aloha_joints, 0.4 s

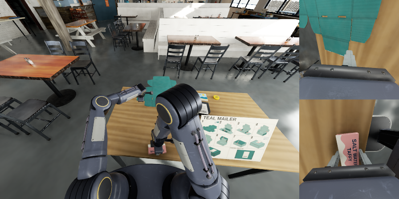R joints -53 52 -25 131 15 12 106, 286 -49 17, 0 0 -100, -100 -6 0, 57. L joints 5 76 40 55 -84 57 -44, 721 79 60, 43 4 -90, -90 4 -43, 0. Torso joints 508. Base. Head 0 46. Camera 54 1 743, 69 0 -72, 0 -100 0
[0.081, 1.323, 0.702, 0.953, -1.460, 0.992, -0.773, 0.00, -0.923, 0.916, -0.436, 2.280, 0.268, 0.204, 1.852, 0.52, 0.508, 0.000, 0.000, 0.000, 0.002, 0.801]

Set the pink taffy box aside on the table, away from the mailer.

[0.081, 1.323, 0.702, 0.952, -1.460, 0.992, -0.774, 0.00, -0.920, 0.917, -0.435, 2.280, 0.268, 0.203, 1.850, 0.78, 0.508, 0.000, 0.000, 0.000, 0.003, 0.801]
